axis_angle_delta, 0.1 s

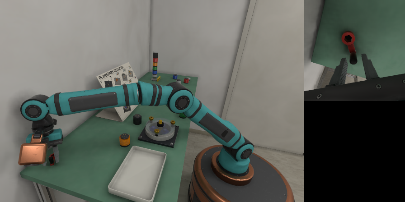R 825 655 28, -12 12 -99, -71 -70 0, 34. Camera 281 969 537, 32 -85 -42, -93 -37 4

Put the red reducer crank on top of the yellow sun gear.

position: 0.1 0.0 0.0; gripper: 2.1
